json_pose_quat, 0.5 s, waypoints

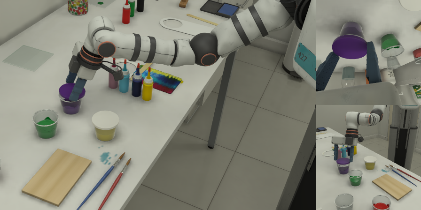R 595 -327 77, 36 -3 -93, 8 100 0, 73. Camera 786 664 839, -32 -72 -61, -93 34 9
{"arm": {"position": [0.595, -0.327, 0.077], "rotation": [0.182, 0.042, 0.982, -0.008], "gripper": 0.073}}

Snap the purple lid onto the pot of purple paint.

{"arm": {"position": [0.601, -0.328, 0.068], "rotation": [0.162, 0.046, 0.986, -0.006], "gripper": 0.064}}
